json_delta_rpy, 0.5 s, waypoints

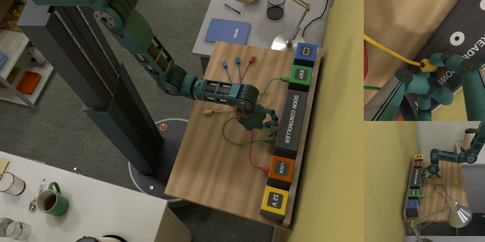R 534 -85 44, 64 0 -77, 77 0 64, 26, tips 0 29 105, 16 9 151, -14 8 150. Base. Camera 467 -626 1207, -21 41 -89, 98 15 -16

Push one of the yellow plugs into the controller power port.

{"arm": {"position": {"x": 0.0, "y": -0.1, "z": 0.8}, "rotation": {"roll": 0.0, "pitch": 0.1, "yaw": -0.1}, "grip": 0.34, "thumb": {"thumb_x": 0.0, "thumb_y": 0.0, "thumb_z": 1.3}, "index": {"index_x": 13.4, "index_y": 7.7, "index_z": 0.6}, "middle": {"middle_x": -18.5, "middle_y": 10.7, "middle_z": 2.2}}}
